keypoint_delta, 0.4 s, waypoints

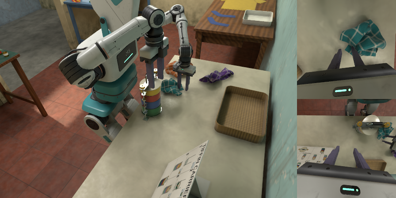R -1 507 683, 0 100 0, 55 0 84, 59. L 170 835 1036, 1 100 0, -83 0 55, 40. Base. Camera 855, -4 66 75, 100 6 0

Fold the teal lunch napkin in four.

R499500499500499501500499501 L498508501501501500501501500 B500500500
